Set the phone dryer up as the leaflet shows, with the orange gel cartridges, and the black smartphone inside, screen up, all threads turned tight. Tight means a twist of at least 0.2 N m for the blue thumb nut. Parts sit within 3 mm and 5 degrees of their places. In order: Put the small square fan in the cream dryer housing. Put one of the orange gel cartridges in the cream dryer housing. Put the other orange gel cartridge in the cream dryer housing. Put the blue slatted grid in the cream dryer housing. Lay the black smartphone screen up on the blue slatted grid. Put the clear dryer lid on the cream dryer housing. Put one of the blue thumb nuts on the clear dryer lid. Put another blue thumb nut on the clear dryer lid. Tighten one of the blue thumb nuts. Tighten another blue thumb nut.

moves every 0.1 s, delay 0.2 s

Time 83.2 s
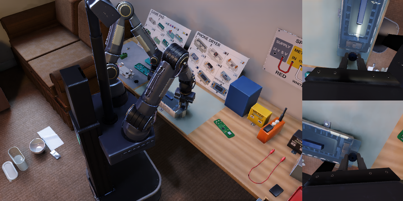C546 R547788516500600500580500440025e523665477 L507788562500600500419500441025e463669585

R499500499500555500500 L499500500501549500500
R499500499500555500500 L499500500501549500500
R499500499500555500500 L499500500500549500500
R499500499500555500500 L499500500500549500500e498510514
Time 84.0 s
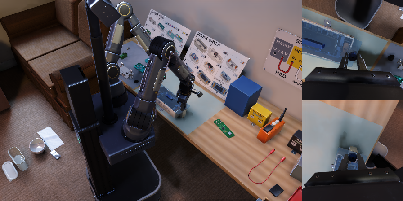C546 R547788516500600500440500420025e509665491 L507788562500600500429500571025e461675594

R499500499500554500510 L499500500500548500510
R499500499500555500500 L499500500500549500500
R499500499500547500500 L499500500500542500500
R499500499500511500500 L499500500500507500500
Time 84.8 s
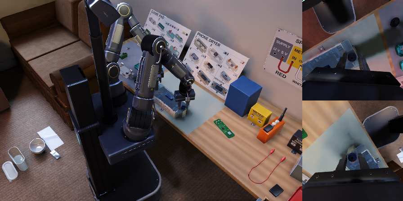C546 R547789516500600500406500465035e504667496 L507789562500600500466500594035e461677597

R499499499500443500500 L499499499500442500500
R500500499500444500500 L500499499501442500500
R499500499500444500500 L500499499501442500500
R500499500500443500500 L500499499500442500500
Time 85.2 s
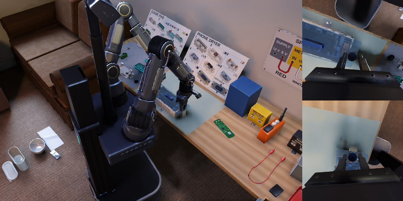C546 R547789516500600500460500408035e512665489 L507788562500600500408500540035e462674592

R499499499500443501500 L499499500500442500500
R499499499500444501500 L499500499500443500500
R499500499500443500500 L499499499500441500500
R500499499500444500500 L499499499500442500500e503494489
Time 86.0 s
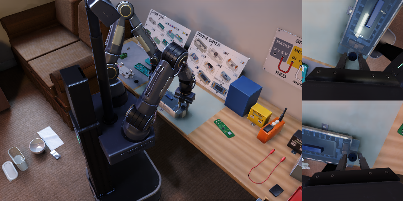C546 R547788516500600500597500475035e526666475 L507788562500600500479500402035e464667581

R499500499500443500500 L499499499500442500500
R499500499500444500500 L499499499500442500500
R499499500500444500500 L499500499500442500500
R500499500500443500500e511506490 L499500500500442500500
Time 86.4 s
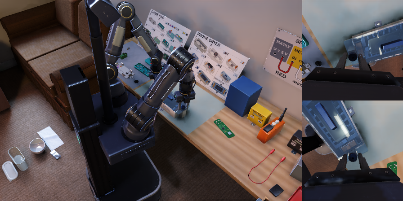C546 R547789516500600500585500552035e532668470 L507788562500600500557500418035e465664574

R500499499501443500465 L499500500500442500465
R499500499501443500500 L499499500500441500500
R499500499500450500500 L500499499501449500500e504497487
R499500500500487500500 L500499499501487500500
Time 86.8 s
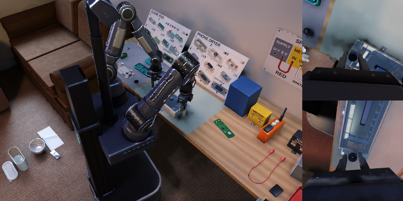C546 R547788516500600500531500595035e536671465 L507788562500600500597500476030e467663567

R499499500500529500500 L499500499500530500500
R499499499500552500500 L499500499500553500500
R499499499500558500500 L499500499500559500500
R499499499500558500500 L499500500500560500500
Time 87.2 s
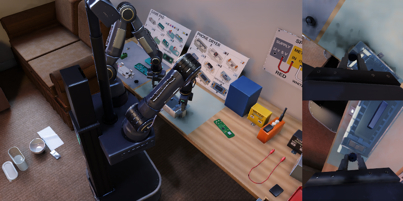C546 R547789516500600500547500588026e535670466 L507788562500600501591500459026e467663569

R499500499500557500500 L499500500500559500500
R499499499500558500500 L499500500500559501500
R499499499500558500500 L499500500500559501500
R499499499500556500500 L499500500500557500500
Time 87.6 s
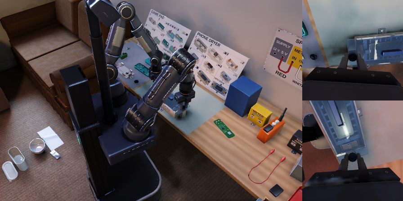C546 R547789516500600500597500525026e530668471 L508788562500600500530500404026e465665576

R499499499500557500500 L499500500500558500500
R499500499500557500500 L499500500500558500500
R499500499500557500500 L499500500500558500500
R499500499500556500500e484498518 L499500500500557500500
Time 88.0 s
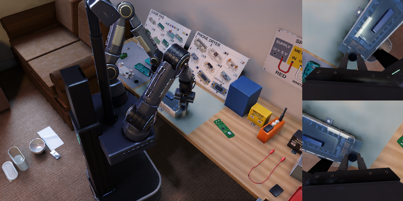C546 R547789516500600500579500439026e524666477 L508788562500600500441500419026e464668582

R499499499500556500500 L499500500500558500500
R499500499500557500500 L499500500500559500500
R499500499500556500500 L499500500501558500500
R499500499500556500500 L499500500501557500500
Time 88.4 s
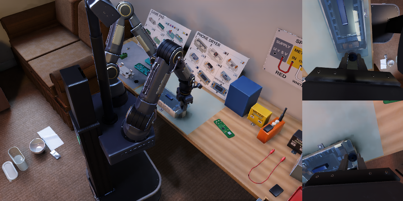C546 R547789516500600500510500401026e517665483 L507788562500600500401500489026e463671588

R499500499500556500500 L499500500500557500500
R499500499500557500500 L499500500500558500500e497512516
R499500499500557500500 L499500500500558500500
R499500499500557500500 L499500500500558500500
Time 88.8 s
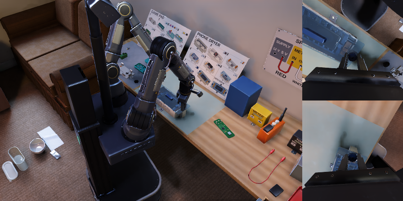C546 R547789516500600500435500424026e510665490 L507789562500600500424500565026e461675593

R499500499500556500510 L499500500501558500510
R499500499500556500500 L499500500501558500509
R499500499500552500500 L499500500500554500500
R499499499500533500500 L499500500500534500500
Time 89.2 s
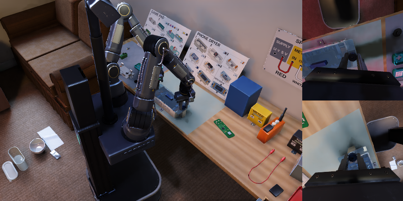C546 R547789516500600500401500485032e503668498 L507789562500600500487500599026e461679598

L500500500500514500500
R500499499500502500500 L500499498
R500500499
hold
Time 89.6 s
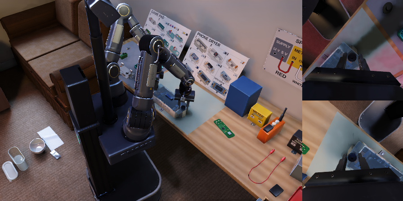C546 R547789516500600500401500515036e500669501 L507789562500600500517500599035e460681600

hold
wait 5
R499499499501478500500 L500499498500477500500
R499499499501455500500 L500499498500454500500
R500499499500444499500 L500499499501443500500e503491490
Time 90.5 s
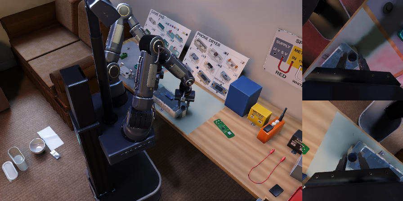C546 R547789516500600500401500512036e501668500 L507789562500600500515500599035e460680600

R500500499500443499500 L500500500501442500500
R500500500500443500500 L499500499500442500500
R500499499500443500500 L499499499500441500500
R500499499500443500500 L499499499500442500500
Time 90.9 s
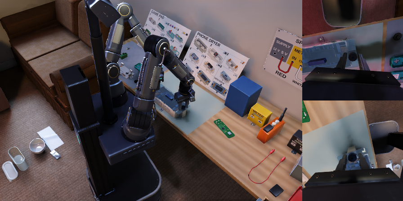C546 R547789516500600500421500439036e508666492 L507789562500600500440500580035e462676595

R499499499500443500500 L500499499500442500500
R500499499500443500500 L500499499500441500500
R499499499500444500500 L500499500500442500500
R499500499500443500500 L499499500500442500500
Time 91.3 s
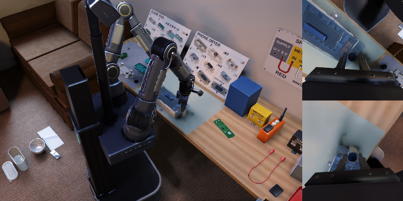C546 R547789516500600500490500400036e516665485 L507789561500600500400500510035e463672589

R499500499500444500500 L499500499500442500500
R500499499500444500500 L499500499500442500500
R499499499500443500500 L499499499501442500500
R500499500500443500500 L499499499500442500500
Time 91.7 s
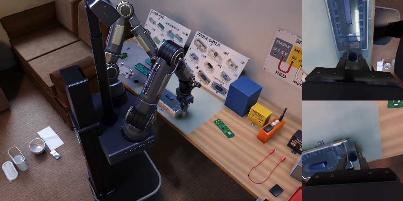C546 R547789516500600500565500424036e522665478 L507789562500600500426500433035e464669583

R499499500500444500500 L499499499500442500500
R499499500500443500500 L500499500500441500500e503495489
R499500499500443500500 L500499499500441500500
R500500499500444500500 L499500499500442500500
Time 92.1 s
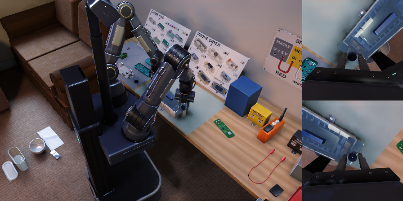C546 R547788516500600500600500495036e529667472 L507788562500600500499500400035e465666577

R500499499500444500500 L499500499500443500500
R499499500500444500500e511506490 L499499500500443500500
R499499500500443500464 L499499500500442500465
R499500500500442500500 L499499500500442500500
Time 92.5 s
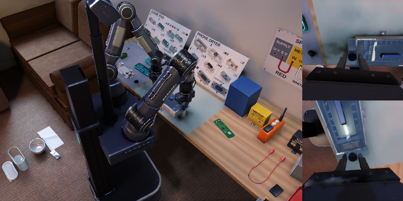C546 R547788516500600500573500568036e534670467 L507789561500600500573500431035e466664571

R499500499501451500500 L499500499500450500500
R499500499501487500500 L500500499501487500500
R499499499500529500500 L500500499500530500500
R499499499500552500500 L499500499500553499500
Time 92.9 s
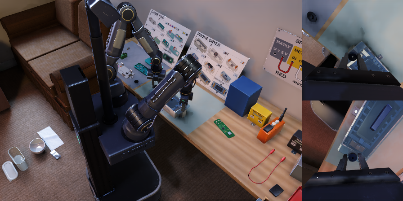C546 R547789516500600500514500599025e538672464 L507788562499600500600501493025e468662566

R499499499500559500500 L500500499500560499500
R499499499500559500500 L500500499500561500500
R499499499500558500500 L500500499500560500500
R499499499500558500500 L500500499500560500500
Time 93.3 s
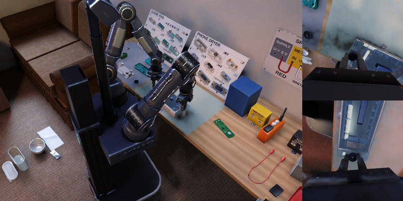C546 R547789516500600500579500562025e533669468 L507788562500600500567501426025e466664572

R499499499500558500500 L500500499500560500500
R499499499500557500500 L500500499500560500500e497508520
R499499499500556500500 L500500499500558500500
R499499499500557501500e484496517 L500500499500559500500
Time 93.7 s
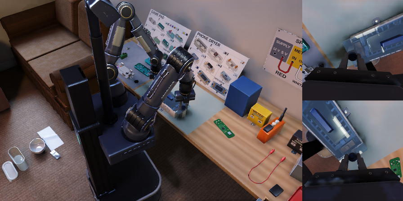C546 R547789516500600500600500495025e527667473 L507788562500600500500500400025e464667579

R499499499500558501500 L500500498500560500500
R499499499500556500500 L500500498500558500500
R499499499500556500500 L500500498500558500500
R499499499500557500500 L500500498500559500500
